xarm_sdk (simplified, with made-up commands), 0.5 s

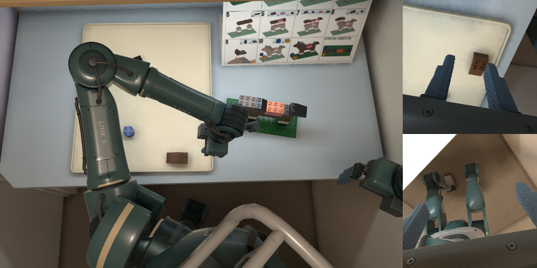R 316 -169 376, 0 0 -100, 0 -100 0, 110. L 328 179 114, -9 24 -97, -92 -39 -1, 39. Base. Camera 112 84 1028, 24 12 -96, 45 -89 0
right.set_servo_cartesian([315.8, -169.4, 376.2, -180.0, 0.0, 0.0])
right.set_gripper_position(850)
left.set_servo_cartesian([328.0, 178.5, 113.8, -179.4, 14.7, -67.1])
left.set_gripper_position(298)
base.move(0.0, 0.0, 0.0)

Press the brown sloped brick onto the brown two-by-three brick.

right.set_servo_cartesian([315.9, -169.5, 375.9, -180.0, 0.0, 0.0])
left.set_servo_cartesian([275.1, 227.1, 65.2, -179.5, 19.2, -65.5])
